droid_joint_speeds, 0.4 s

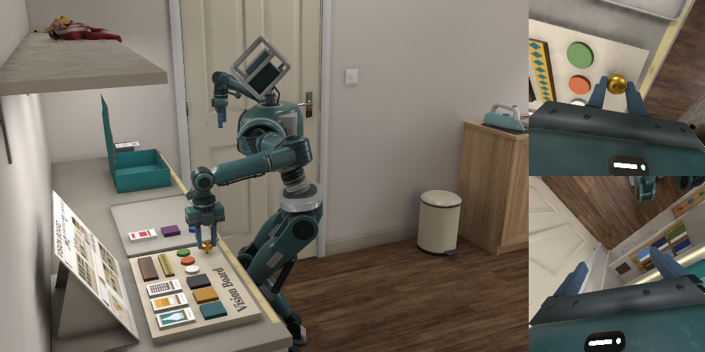R joints 120 88 -87 128 113 -115 45, 280 -360 204, 0 0 -100, 0 100 0, 110. L joints 69 121 -80 102 -82 80 -83, 191 619 57, -1 0 -100, -90 -43 1, 33. Torso joints 327. Base. Camera -95 2038 767, 7 -94 -33, -100 -7 -2

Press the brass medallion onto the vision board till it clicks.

[0.00, 0.00, 0.00, 0.00, 0.00, 0.00, 0.00, 0.00, -0.01, -0.01, -0.03, 0.00, -0.01, -0.04, 0.01, 0.79, 0.000, 0.000, 0.000, 0.000]
